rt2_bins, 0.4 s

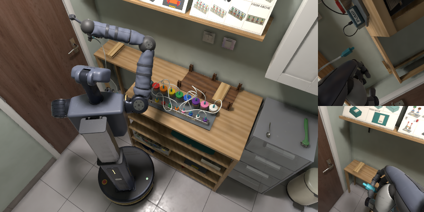R 431 31 1424, 20 39 -90, 89 -45 1, 1, tips 18 35 105, 18 57 107, 7 45 62, -10 43 56, -22 42 50. L 406 61 964, 85 50 -16, -50 86 0, 15, tips 17 -26 106, 17 -68 108, 7 -44 74, -10 -40 66, -21 -39 59. Base. Camera -661 -315 2204, 58 -2 -81, -7 -100 -3

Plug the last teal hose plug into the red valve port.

0 126 128 128 127 129 128 255 128 128 128 128 128 128 128 128 128 128 128 128 128 128 128 128 128 128 128 128 128 214 128 128 128 128 128 128 128 128 128 128 128 128 128 128 128 128 128 128
